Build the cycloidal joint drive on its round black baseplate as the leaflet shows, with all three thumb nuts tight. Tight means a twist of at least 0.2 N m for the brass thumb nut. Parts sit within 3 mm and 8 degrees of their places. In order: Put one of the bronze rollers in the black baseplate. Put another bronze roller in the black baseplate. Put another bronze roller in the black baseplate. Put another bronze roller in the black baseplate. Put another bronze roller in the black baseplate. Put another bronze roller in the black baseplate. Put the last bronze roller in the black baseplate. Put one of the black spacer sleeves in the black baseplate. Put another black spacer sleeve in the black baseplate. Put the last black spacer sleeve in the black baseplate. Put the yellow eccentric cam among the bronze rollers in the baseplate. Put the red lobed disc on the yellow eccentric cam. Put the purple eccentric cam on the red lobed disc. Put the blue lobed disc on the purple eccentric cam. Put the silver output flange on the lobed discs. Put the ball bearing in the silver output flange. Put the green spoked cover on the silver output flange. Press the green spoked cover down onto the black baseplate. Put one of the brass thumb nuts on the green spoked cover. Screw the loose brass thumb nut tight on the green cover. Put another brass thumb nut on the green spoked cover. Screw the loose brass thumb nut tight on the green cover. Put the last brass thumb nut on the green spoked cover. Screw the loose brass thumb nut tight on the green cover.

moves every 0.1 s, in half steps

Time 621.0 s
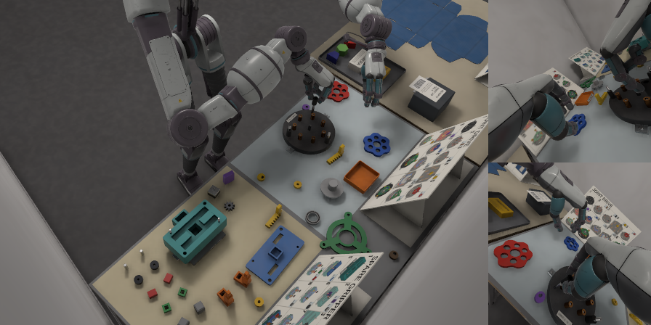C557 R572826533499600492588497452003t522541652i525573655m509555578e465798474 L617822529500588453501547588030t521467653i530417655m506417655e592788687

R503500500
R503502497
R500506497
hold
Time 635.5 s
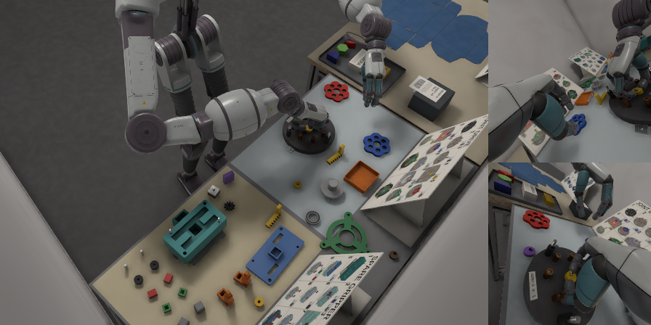C557 R567846512502600500599498517010t525536633i527577635m509556579e436787460 L617822529500588453501547588030t521467653i530417655m506417655e592788687

R500512500
hold
hold
R501506498
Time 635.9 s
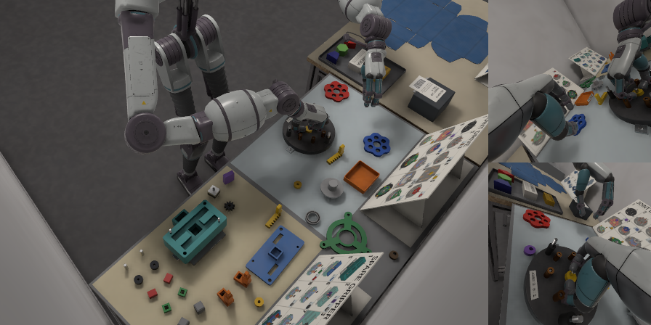C557 R567847512502600500599498516010t525536633i527577635m509556579e436787460 L617822529500588453501547588030t521467653i530417655m506417655e592788687

hold
hold
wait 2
Rt501508498i501490495
hold
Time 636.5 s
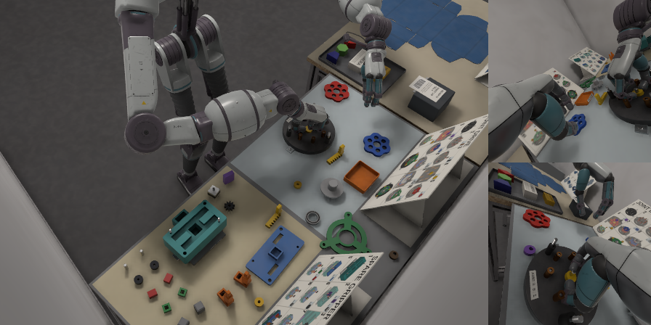C557 R567847512502600500599498516010t525536633i527577635m509556579e436787460 L617822529500588453501547588030t521467653i530417655m506417655e592788687

hold
hold
Lt500503500i500495501m500502498
Lt500516502i498482503m501516487
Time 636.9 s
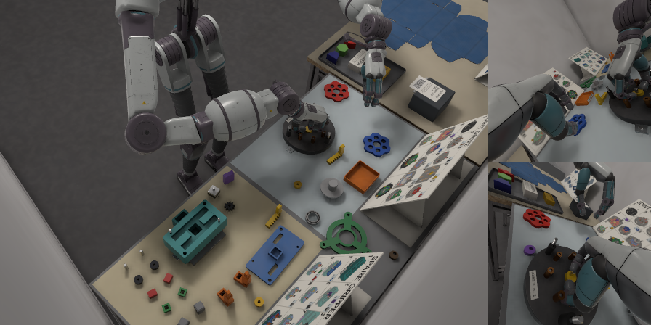C557 R567847512502600500599498517010t525535633i526577635m509556579e436787460 L617822529500588453501547588031t521468653i530415655m506418654e592788687

Lt500532502i495470502m501523467
Lt500537499i493463497m502524449
Lt500530496i494473495m501510458
Lm501504480
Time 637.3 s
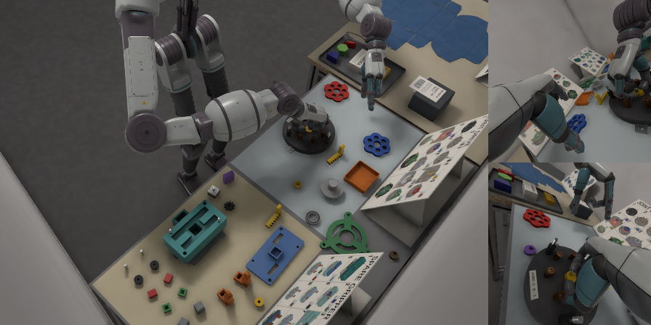C557 R567847512502600500599498517010t525535633i526577635m509556579e436787460 L617822529500588453501547588076t521506654i523375654m508445602e592788687

Lm501500491
hold
hold
hold
Rt500506498i501494497 Lt500496501i500502500
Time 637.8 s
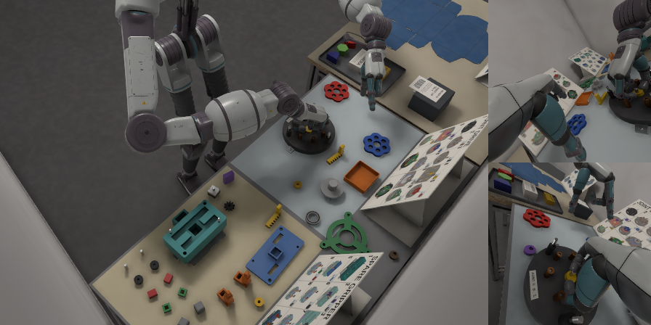C557 R567847512502600500599498517010t525535633i526577635m509556579e436787460 L617822529500588453501547588085t521513652i522371653m509445594e592788687

Rt500501499i500498499 Li500504501m500500499
Rt500499500i500501500 Li500504501
hold
Rt500499500i500501500
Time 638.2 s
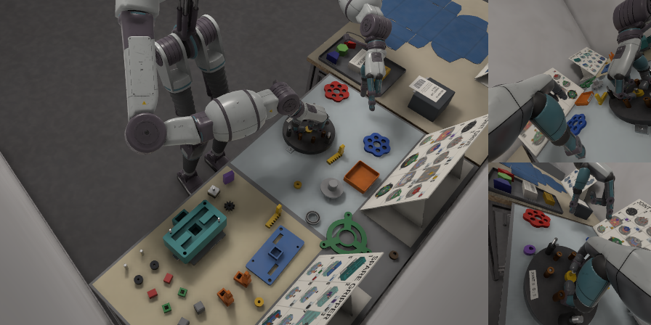C557 R567848512502600500599498516012t525534634i526578635m509556579e436787460 L617822529500588453501547588079t521509653i522375654m509445593e592788687

Rt500499500i500501500
Rt500495501i499504500
Rt500494501i499507500m500499505
Rt500495500i499507500m500498509
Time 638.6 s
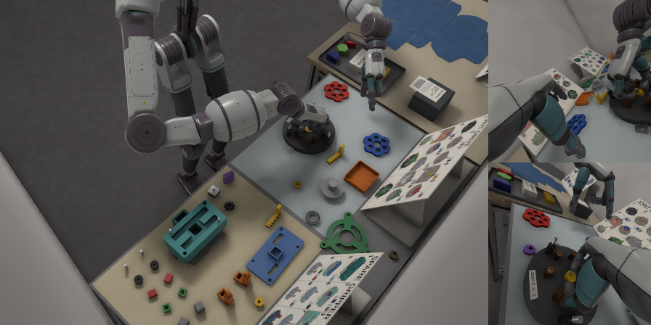C557 R567848512502600500599498516016t525532633i526581635m509556579e436787460 L617822529500588453501547588078t521509653i522376654m509445593e592788687

Rt499497500i499505500m500498509
R499498502m500500509 L497500503502498501500
R500484500t500501500i499500500 L493500515506490500500
R500466500t501505499i501495499m500501502 L484500528510480501500
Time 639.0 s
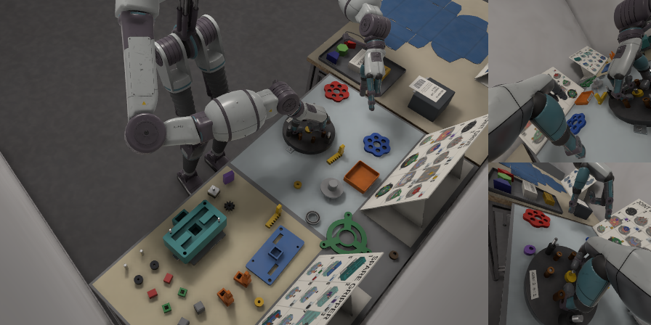C557 R567847512502600500599498516021t524529633i525587635m509554592e436787460 L616822530501589454498546589078t521509653i522376654m509445593e591787689

R500446500t501509497i502491497m500500496 L474500543514468502500
R497434500498500499500t501510497i502490497 L468500557519460503500e427556530
R497418495500504494500t499498501i499503502m500500499 L465500567523452504500
R490416481502506488500t499495502m500501504e473468480 L464506571523446506500
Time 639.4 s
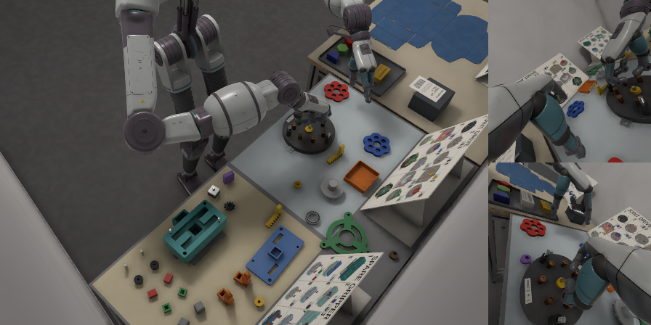C557 R567833512504600500599496515009t525537631i527578633m509554588e436782457 L610822542509594467473534590078t521509653i522376654m509445593e579796695

R477430449504512480500i499506502 L464512574525442508500
R464454418503516474500 L462522573525442511500
R454478402503516471500m500500501 L465532567525442513500
R453494398502516470500 L470544558523444516500
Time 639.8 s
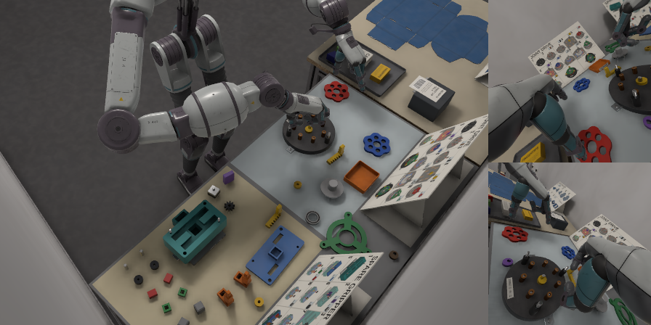C557 R562822500518598501598482507017t524532633i526584635m509555592e417778455 L604825556511598483441520578078t521509653i522376654m509445593e561810694

R454502396500516469500 L478556544520450517500
R459506400500516469500 L487560528517456514500
R462506408499516473500e407496524 L494554513514466512500
R466506419498514477500 L496542505511478509500
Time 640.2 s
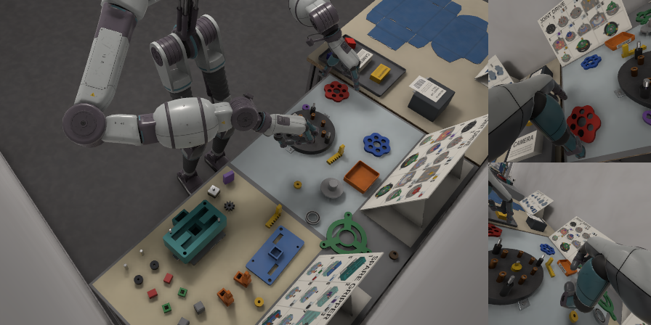C557 R553822477540592498592460494017t524532633i526584635m509555593e395777459 L600838565502600497415503552078t521509653i522376654m509445593e550820687

R470504433497512479500 L500524500506490505500
R477504452497508485500
R488504474499504492500
L500500500501500498500
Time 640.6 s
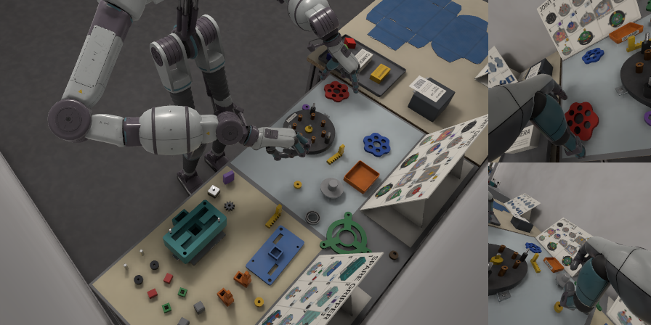C557 R549822467549587494586450490017t524532633i526584635m509555593e386777463 L600840565500600500412500548078t521509653i522376654m509445593e549822685

hold
L500500500
hold
hold
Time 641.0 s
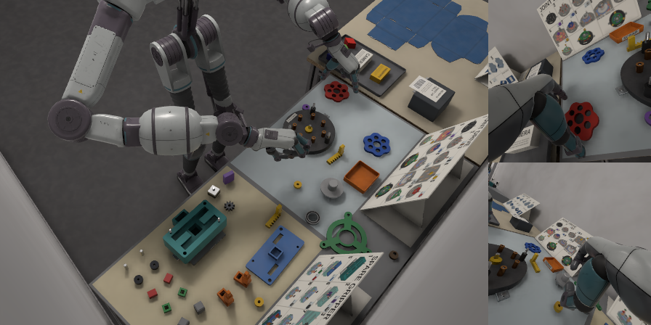C557 R549822467550587494586450490017t524532633i526584635m509555593e386778463 L600841565500600500412500548078t521509653i522376654m509445593e549822685

L497504495
L493508486
L492514485
L493518489
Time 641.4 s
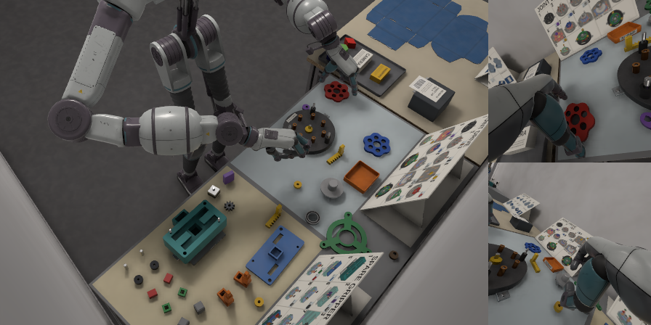C557 R549822467550587494586450490017t524532633i526584635m509555593e386778463 L599842563500600500412500548078t521509653i522376654m509445593e548823683

L497524495
L498524499
L497522500
L500516500
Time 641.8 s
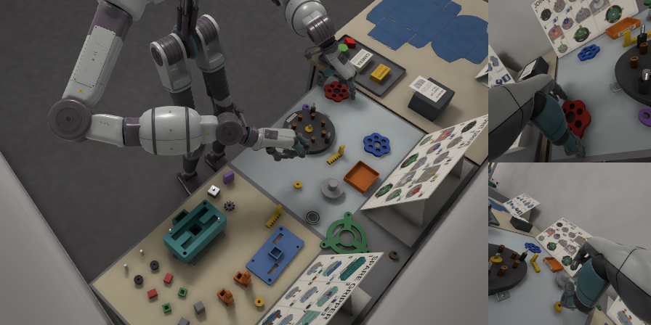C557 R549822467550587494586450490017t524532633i526584635m509555593e386778463 L598847563500600500412500548078t521509653i522376654m509445593e546824683

L500512500
L500508500
L500508500
Lt501499501
hold
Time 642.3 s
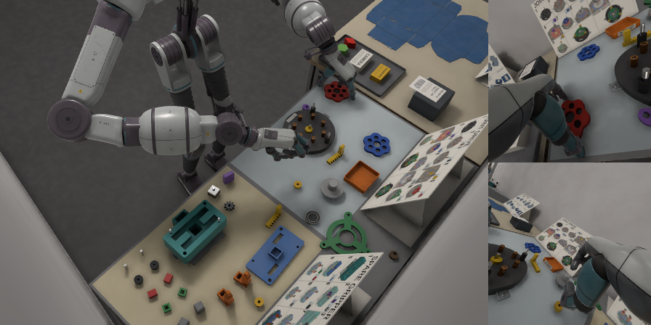C557 R549822467550587494586450490017t524532633i526584635m509555593e386778463 L598848563501600500412500548079t521510653i521376654m509445593e546824683

Lt501498501
hold
L500506500
L502502501
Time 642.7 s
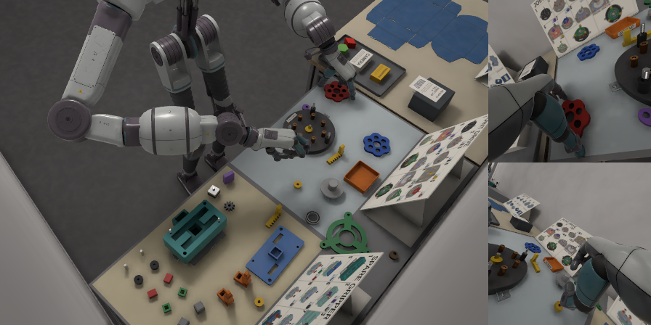C557 R549822467550587494586450490017t524532633i526584635m509555593e386778463 L598847563500600500412500548078t521509653i521376654m509445593e546824683

hold
L501502498t501499500i500502500
Li500503500
L500502500i500504501
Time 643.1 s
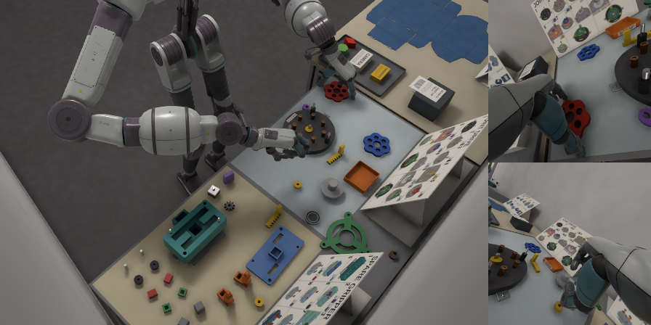C557 R549822467550587494586450490017t524532633i526584635m509555593e386778463 L598847563500600500412500548078t521509653i521377654m509445593e546824683

Li500506502
Lt500495500i500508501
Lt500492500i500506500
hold
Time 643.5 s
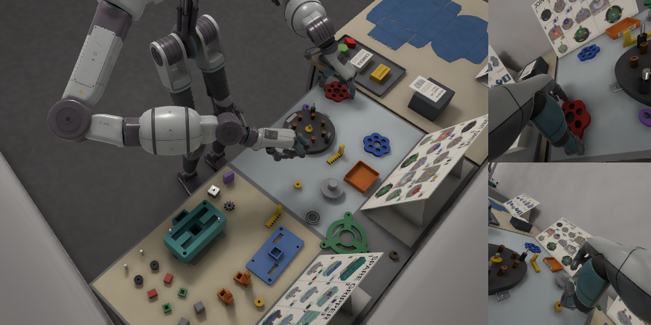C557 R549822467550587494586450490017t524532633i526584635m509555593e386778463 L598847563501600500412501548071t521504653i521382654m509445593e546824683

Lt500494500i500505500
Lt500497501i500502501
Lt500493501i500506501m500500499
Lt500490501i501510501m500501496
Lt500489501i501511501
L502498501m500500496
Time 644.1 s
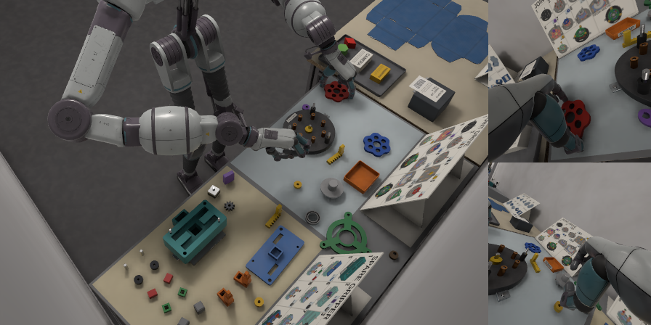C557 R549822467550587494586450490017t524532633i526584635m509555593e386778463 L598847563501600500412500548065t521501653i521384655m509446589e546824683

L500488500m500500496
L501470498m500500496
L501452498e526494491
L495438491500504500500m500500496
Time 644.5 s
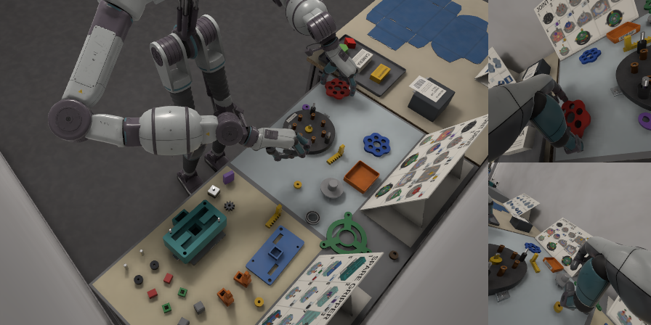C557 R549822467550587494586450490017t524532633i526584635m509555593e386778463 L598843563501600500412501548065t521500653i521385655m509446585e549824682

L487428481502506501500
L475430458502508501500t501491501m500500496
L460442435500510500500
L450460416500512500500m500499497
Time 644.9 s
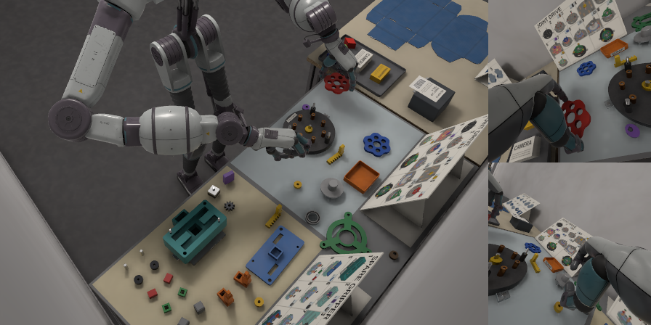C557 R549822467550587494586450490017t524532633i526584635m509555593e386778463 L593828555501600500415501553065t521500653i521385655m509446580e556826671

L444474411502512501500
L442486407500510503500
L442494407499510502500e504520402
L444498408500512500500e502516408
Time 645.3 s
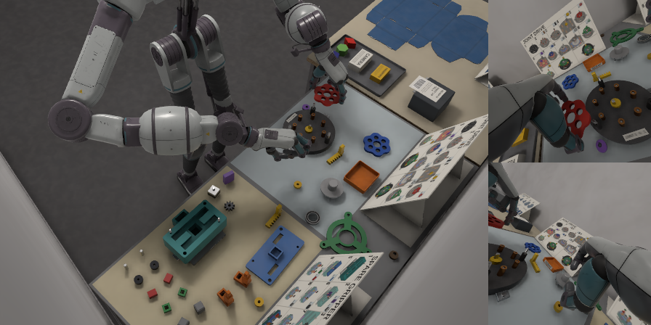C557 R549822467549587494586450490017t524532633i526584635m509555593e386778463 L581824536500600500419500559065t522501653i521385655m509445579e558831649

L442500410500512500500e495512410
L444506414499510502500e487512419
L451516422499508502500
L462528439499508502500
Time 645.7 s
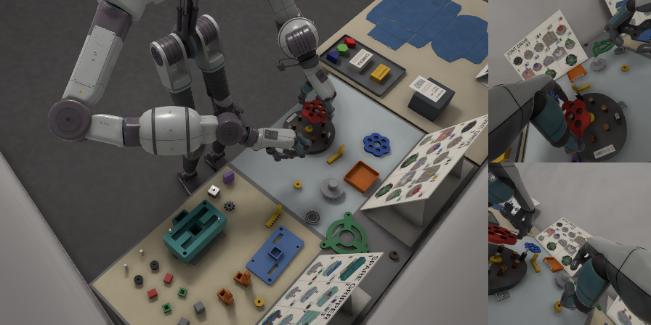C557 R549822467549587494586450489017t524532633i526584635m509555593e386778463 L570826518500600501424500565065t522501653i521385655m509445579e556833631

L475538461497508500500
L487540481
L495536496
L500522500
